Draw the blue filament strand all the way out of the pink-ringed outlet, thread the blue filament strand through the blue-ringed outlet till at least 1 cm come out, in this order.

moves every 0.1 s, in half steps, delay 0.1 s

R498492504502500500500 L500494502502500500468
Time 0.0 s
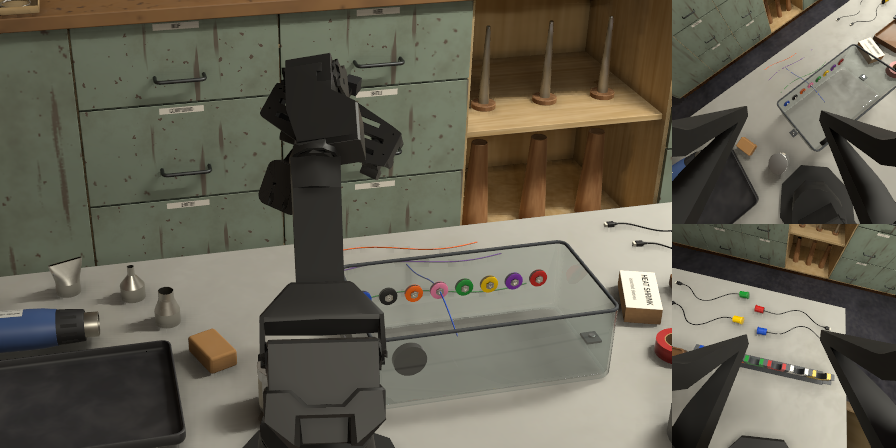C529 R703674622476571566588487546066 L504643541517574565585522453066

L501500508502504502500
L504512520502512504500
L508526535505522506500
L509538551507532507500
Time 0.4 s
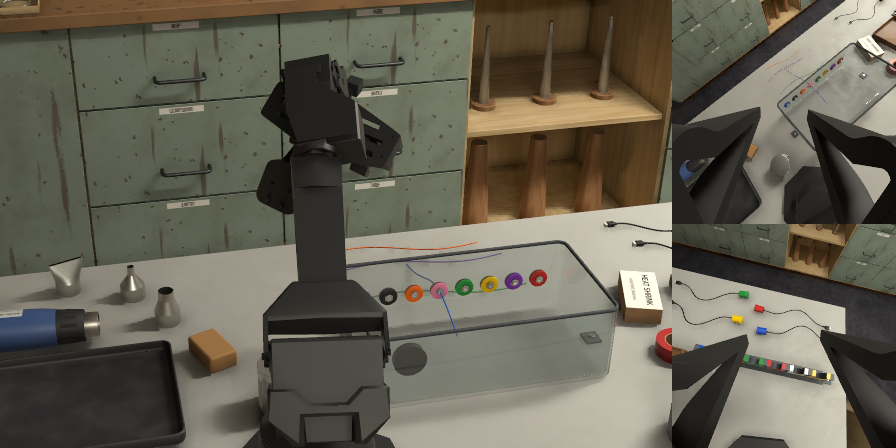C529 R703674622476572566588487546066 L505644542518574565583524449038

L512542561511538509500
L514544563513540509500
L516544563513542509500
L516546563513542509500
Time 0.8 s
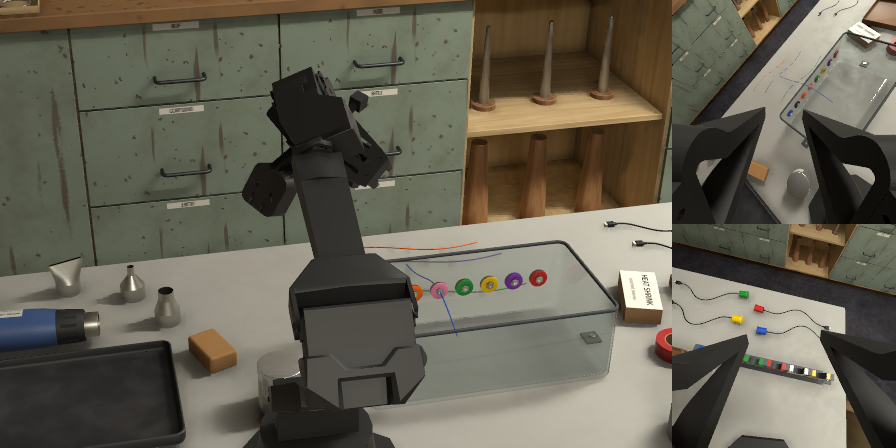C529 R703674622476572566588486546066 L507651551528572564567533434034

L516546563513542509500
L517544565513542509500
L517538567515542511500
L515532569517542510500
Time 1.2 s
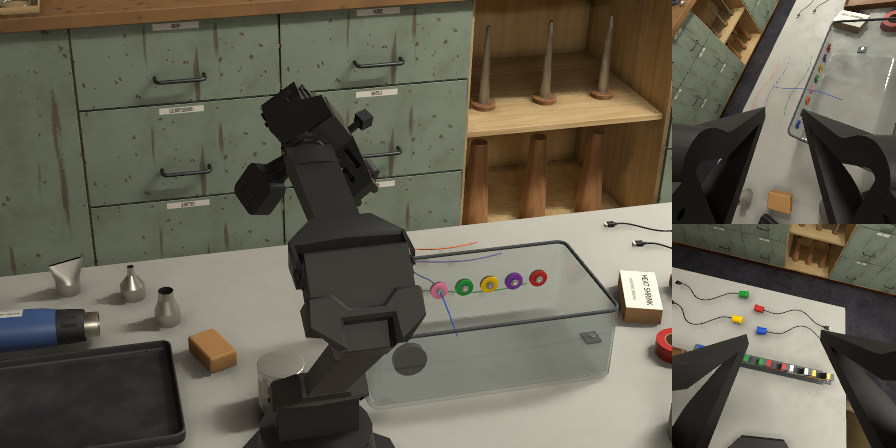C529 R703674622476572566588486546066 L509659560539570560545542421034

L515530569517542512500
L517532567515542511500
L519532566515544511500
L519532566515544512500
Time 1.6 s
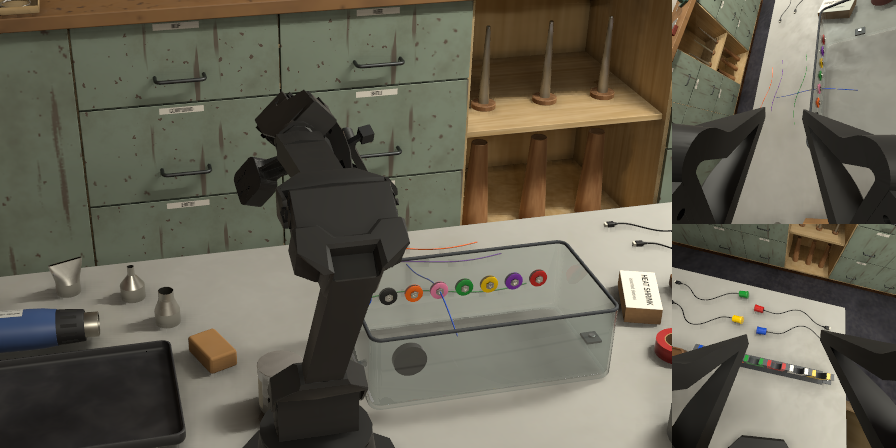C529 R703674622476572566588486546066 L512666570548569554520551416034

L521534564515544512500
L523536564515544511500
L522536562515546511500
L519538564515546511500
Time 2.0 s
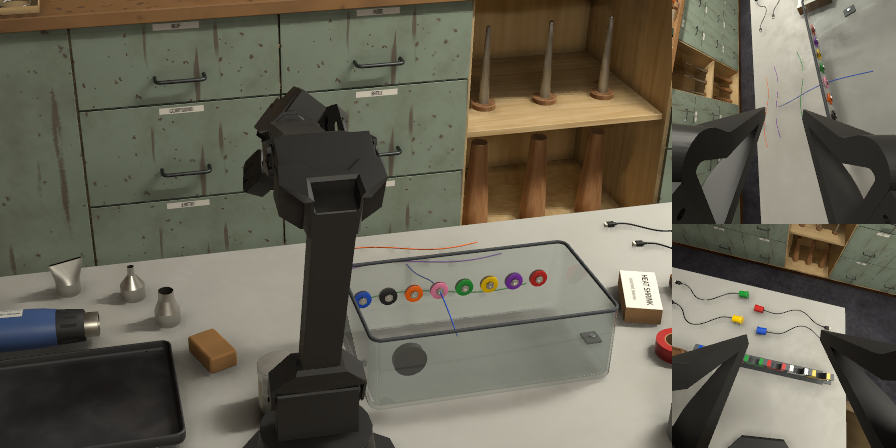C529 R703674622476572566588486546066 L515674579556570545494557418034

L518538562515544512500
L518540560515544512500
L520542556515546512500
L519544552515546512500
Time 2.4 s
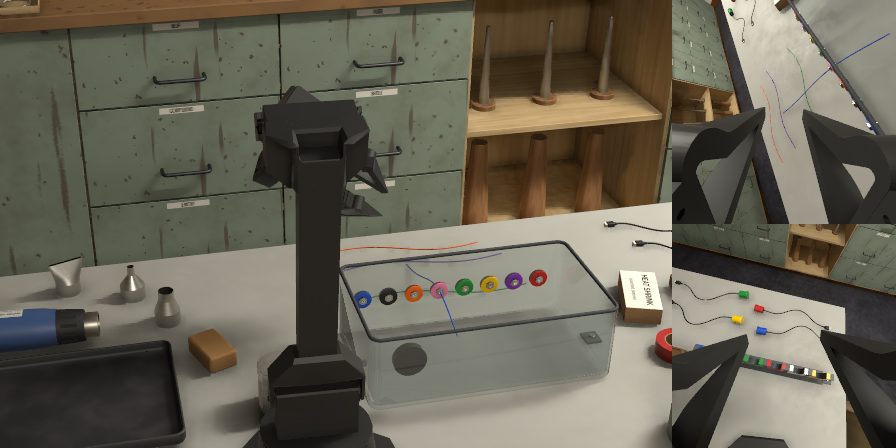C529 R703674622476572566588486546066 L517682588561571535469562428034

L521548548515546512500
L523554544516546514500
L526558538516546514500
L529560531516546514500
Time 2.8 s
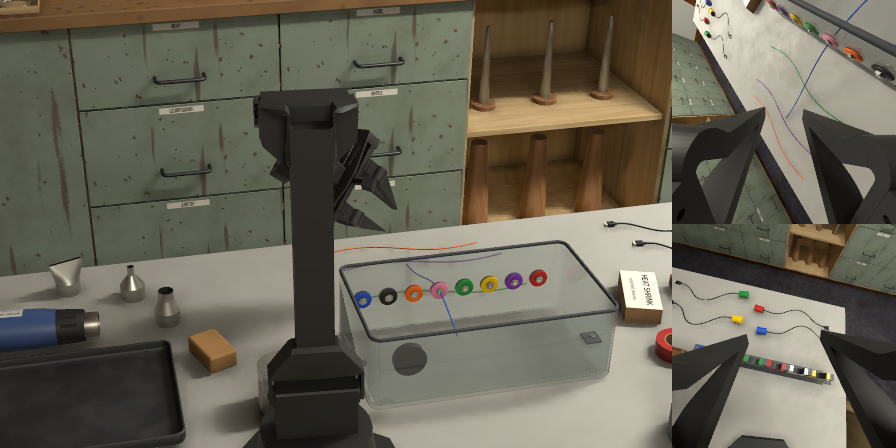C529 R703674622476572566588486546066 L520692595563574524447563443034

L531556525515542512500
L528548517515538511500
L524538514513530509500
L519526512511524509500
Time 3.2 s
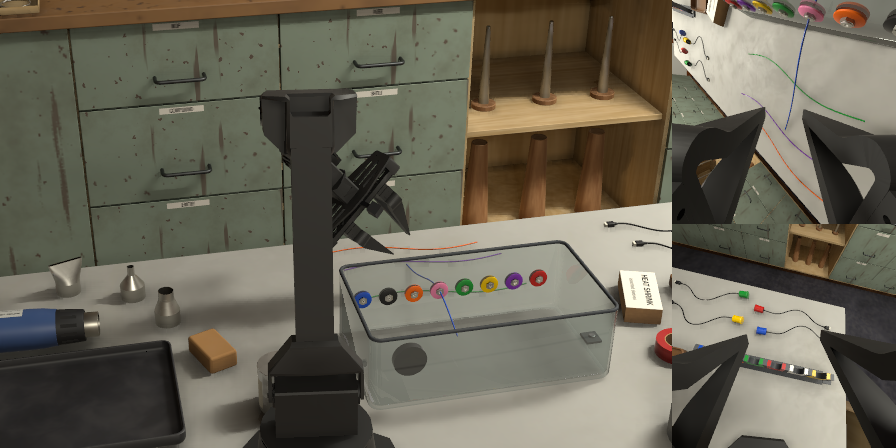C529 R703674622476572566588486546066 L525703597562577514432562462034

L513514513509516507500
hold
hold
hold
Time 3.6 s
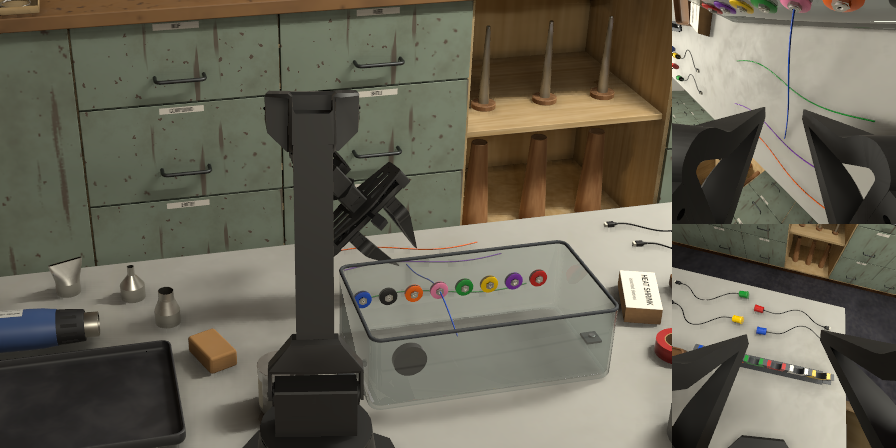C529 R703674622476572566588486546066 L527707597561579510427561470034

L503492510506502499496
L512506503
L522522496504504500490
L533538493504504502500
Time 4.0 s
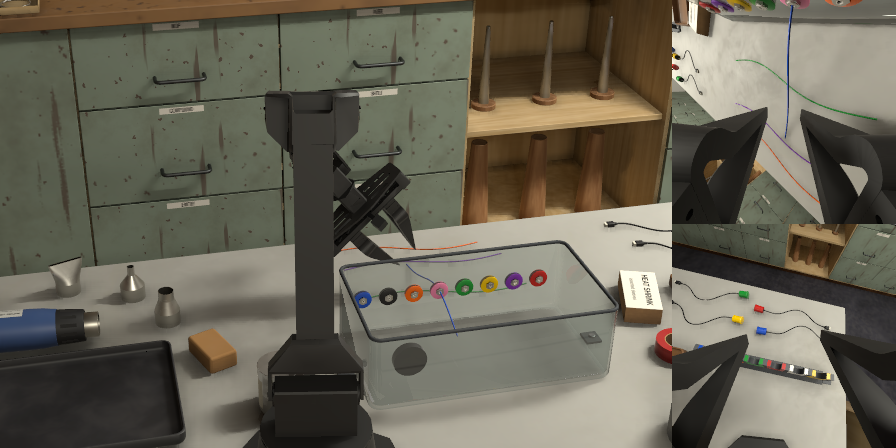C529 R703674622476572566588486546066 L527708598561579511426561471023

L541544492504506504500
L538540498
L532530503504504502500
L521518504
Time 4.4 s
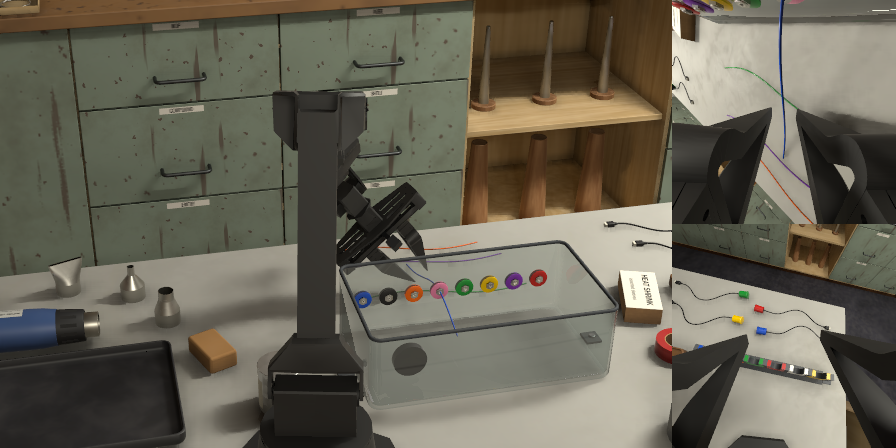C529 R703674622476572566588486546066 L532715596560580510424560474022

hold
hold
L502496504502500500478
hold
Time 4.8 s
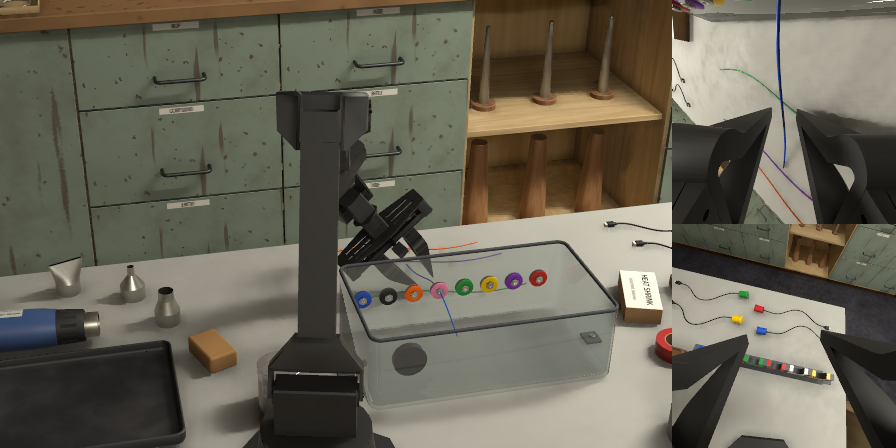C529 R703674622476572566588486546066 L534717597560580510424560475022

hold
hold
L503490506504500500500
L502468520514500501500
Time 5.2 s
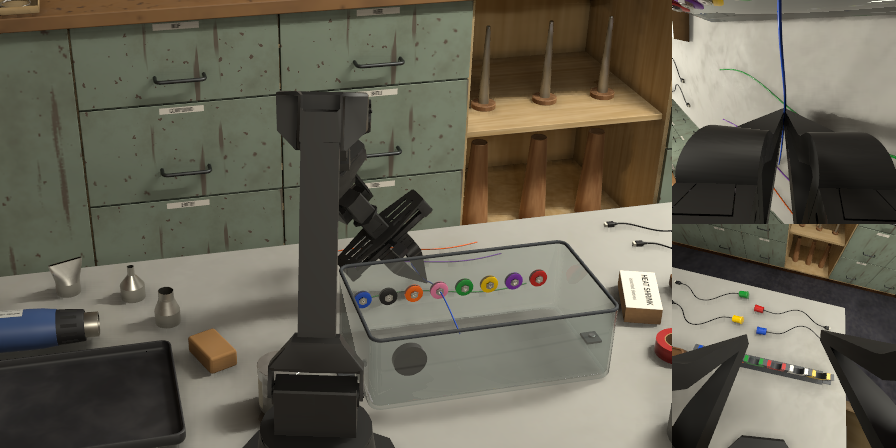C529 R703674622476572566588486546066 L534717597560580510424560475000

L499446534524500502500
L497432551532500503500
L494430563538500502500
L491454567534500503500
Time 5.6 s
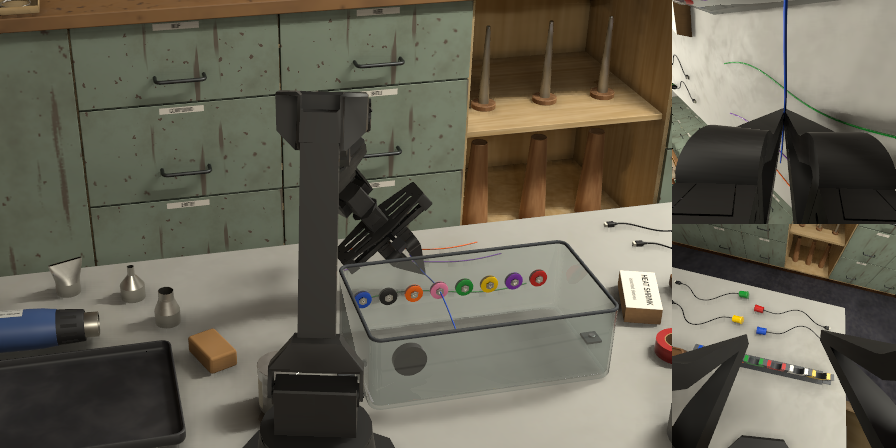C529 R703674622476572566588486546066 L533714600558580516423561480000

L489480567526500503500
L487494568
L486506564
L488502556
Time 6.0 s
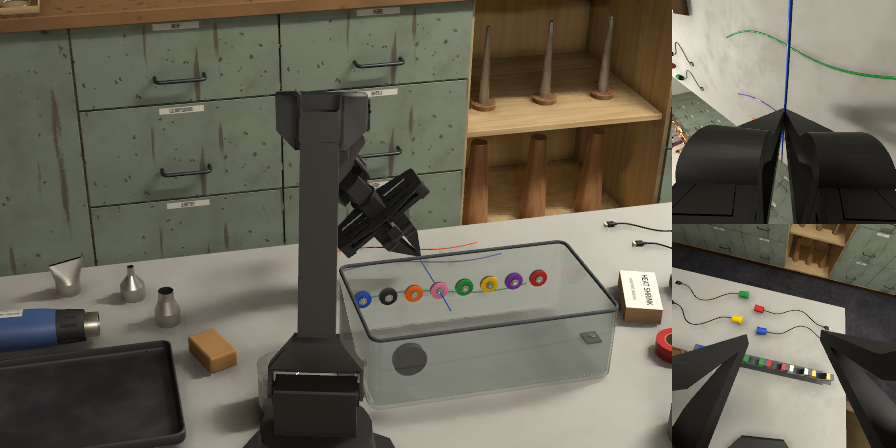C529 R703674622476572566588486546066 L532712609557578525422561487000

L489496545
L491492531
hold
hold
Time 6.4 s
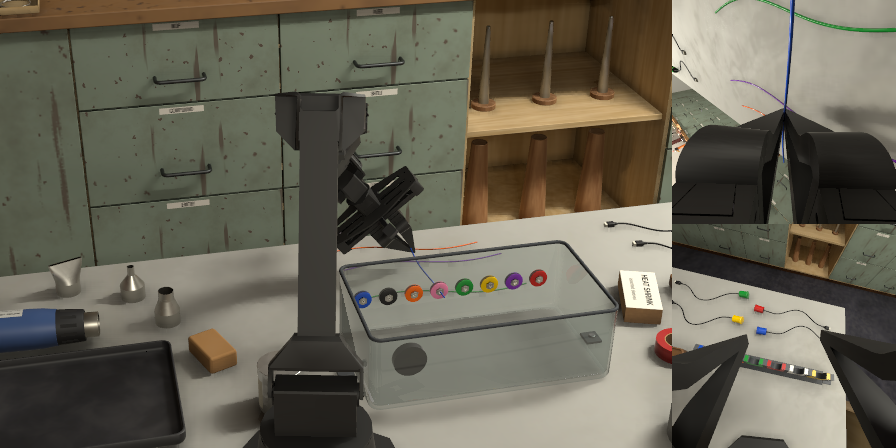C529 R703674622476572566588486546066 L531714614557578525422561487000

hold
L499486510504500500526
hold
hold
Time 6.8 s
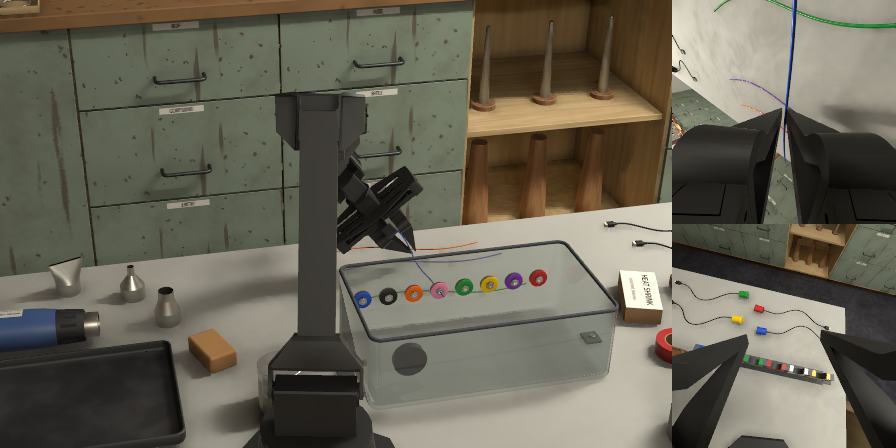C529 R703674622476572566588486546066 L531714614557578525422561488013

hold
hold
hold
L497482510
L489464507500504500500
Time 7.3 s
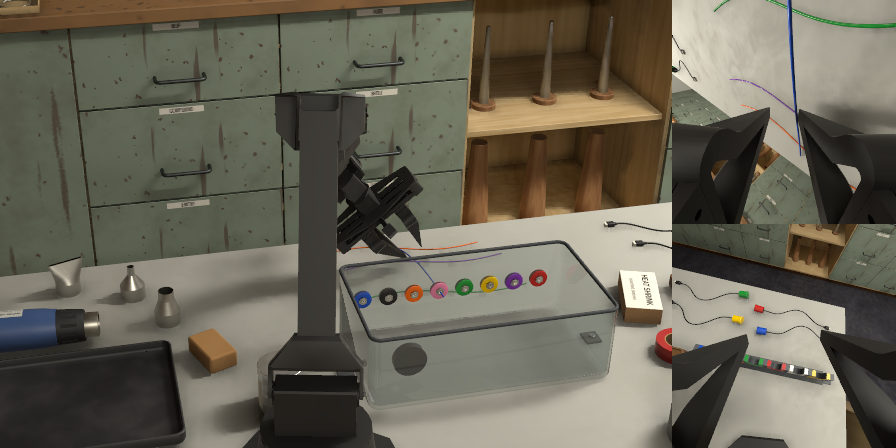C529 R703674622476572566588486546066 L531714614557578525422561488026

L482444498494508503500
L481440472484510504500
L490444443479514506500
L506450421477518506500
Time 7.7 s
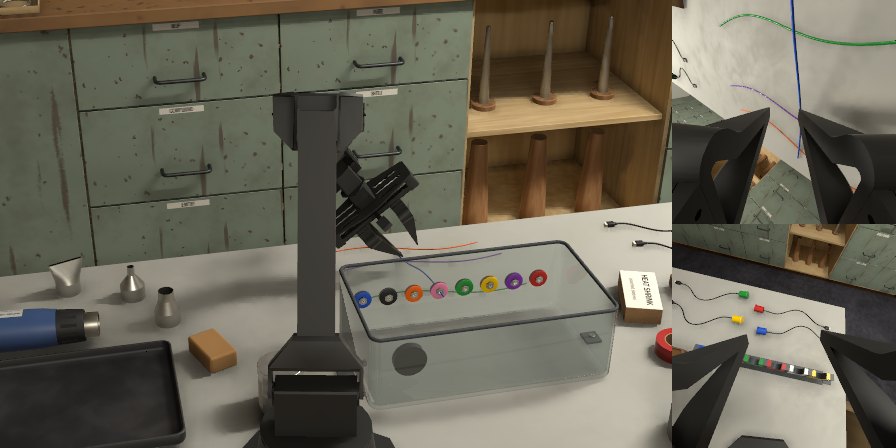C529 R703674622476572566588486546066 L528712611557581516421559485026

L519460408475520507500
L532472404475520507500
L537480412477518506500
L537488430483514506500
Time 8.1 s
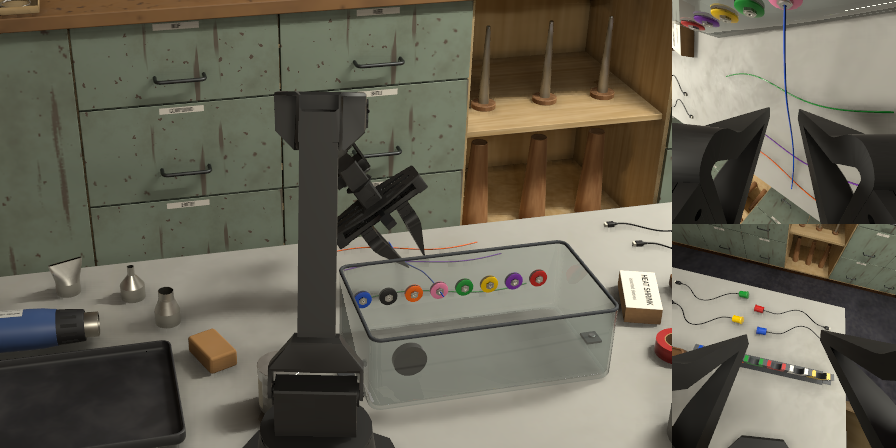C529 R703674622476572566588486546066 L531709596554584496417553483026

L533496446
L528496463498506502500
L522494476
L515488488
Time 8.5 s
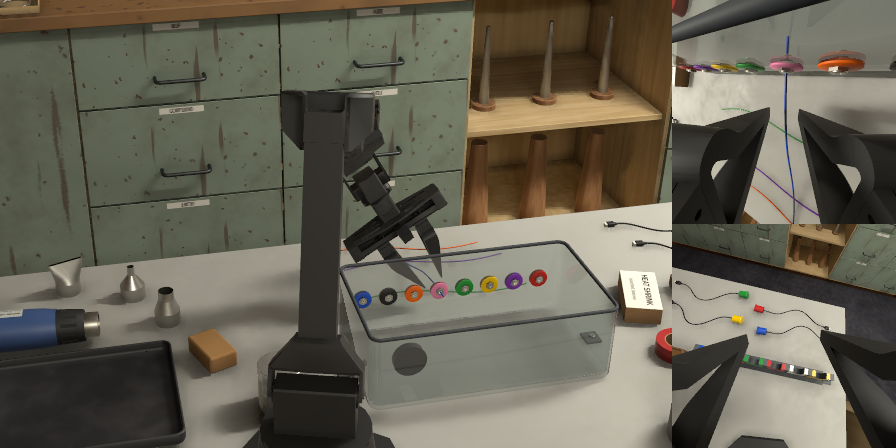C529 R703674622476572566588486546066 L536712587552585486415549483026

L510484497506500497500
hold
hold
L506480499508500497494
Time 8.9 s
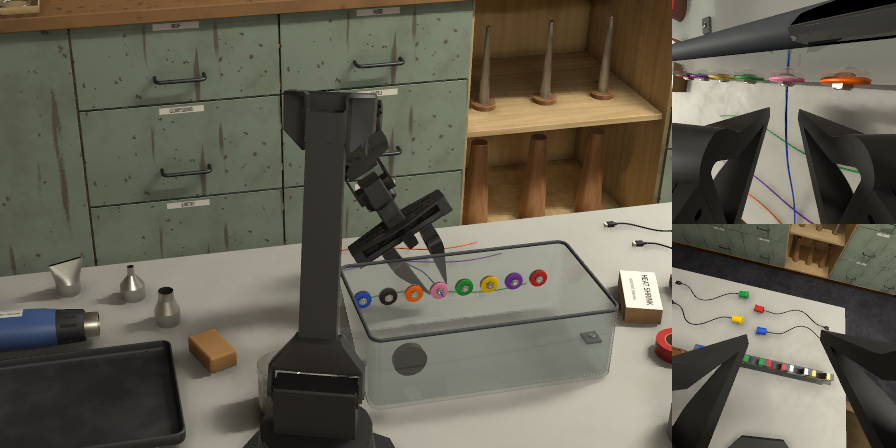C529 R703674622476572566588486546066 L537712585552584485415549483026

L507482493508500497487
L509480491
L509478493508500499486
L510478497
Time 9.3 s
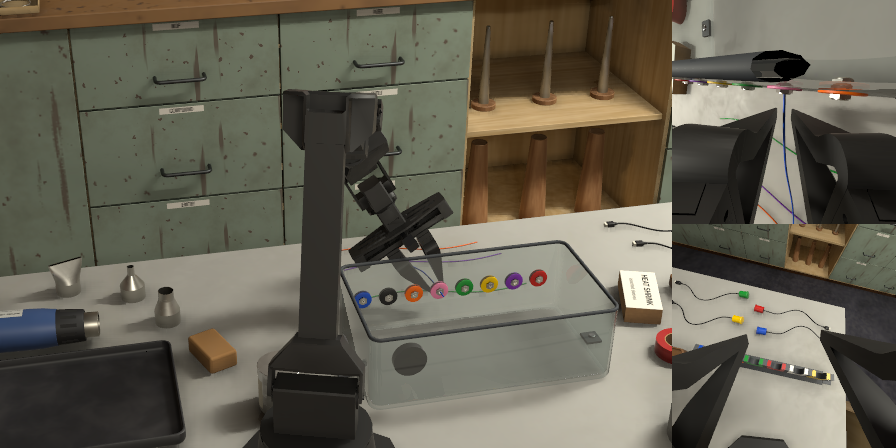C529 R703674622476572566588486546066 L537713584552584486415550483009

hold
hold
L503480510
L500486524504500500500
L496490543502500500500
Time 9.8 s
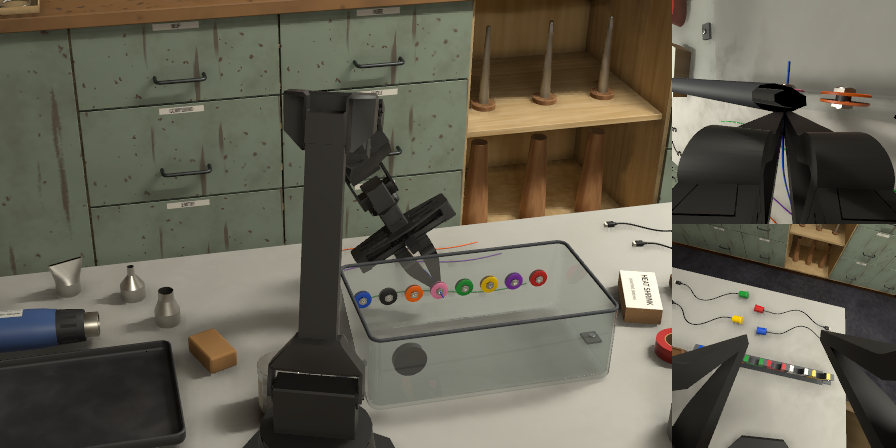C529 R703674622476572566588486546066 L538713583552585486415549483000

L492494555
L486494556
L473492547
L459490534504500500500
